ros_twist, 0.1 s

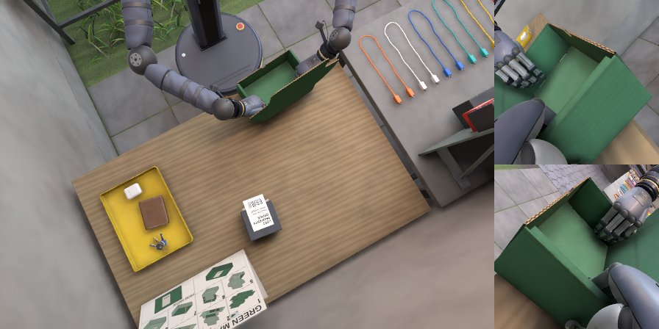R 597 -100 25, 14 7 -99, -12 99 5, 4, tips 14 41 121, 21 60 124, 4 61 123, -12 61 121, -28 63 109. L 570 143 16, 14 -5 -99, 7 100 -4, 4, tips 15 -33 125, 19 -52 123, 4 -52 122, -12 -49 121, -27 -53 109. Base. Camera 928 -302 1174, -14 7 -99, 48 88 0

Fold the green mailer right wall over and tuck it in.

right_twist: {linear: {x: 0.005, y: -0.008, z: -0.014}, angular: {x: -0.47, y: -0.05, z: 0.05}}
right_gripper: {position: 0.000}
right_thumb: {thumb_x: 0.000, thumb_y: 0.000, thumb_z: 0.000}
right_index: {index_x: 0.000, index_y: 0.000, index_z: 0.000}
right_middle: {middle_x: 0.000, middle_y: 0.000, middle_z: 0.000}
right_ring: {ring_x: 0.000, ring_y: 0.000, ring_z: 0.000}
right_little: {little_x: 0.000, little_y: 0.000, little_z: 0.000}
left_twist: {linear: {x: 0.000, y: 0.000, z: 0.000}, angular: {x: 0.00, y: 0.00, z: 0.00}}
left_gripper: {position: 0.000}
left_thumb: {thumb_x: 0.000, thumb_y: 0.000, thumb_z: 0.000}
left_index: {index_x: 0.000, index_y: 0.000, index_z: 0.000}
left_middle: {middle_x: 0.000, middle_y: 0.000, middle_z: 0.000}
left_ring: {ring_x: 0.000, ring_y: 0.000, ring_z: 0.000}
left_little: {little_x: 0.000, little_y: 0.000, little_z: 0.000}
cmd_vel: {linear: {x: 0.000, y: 0.000}, angular: {z: 0.00}}
